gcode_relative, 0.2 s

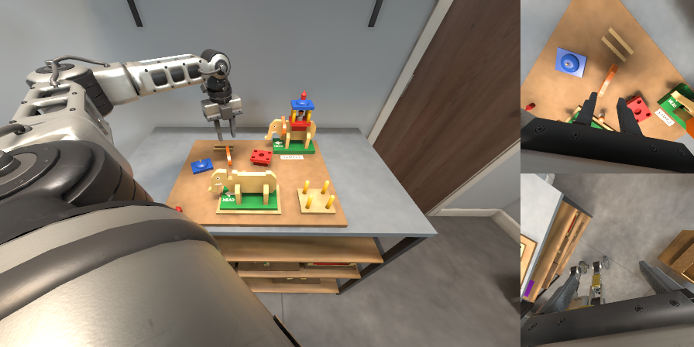R 368 -285 1159, 0 0 -100, 0 -100 0, 110. L 387 494 993, 0 0 -100, 95 -30 0, 36. Base. Head 44 45. Camera 98 57 1318, 51 49 -71, 69 -72 0

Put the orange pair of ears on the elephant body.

T2 G91 G1 X7.9 Y20.1 Z-20.6 A0.3 B0.3 C-8.5 S35.8
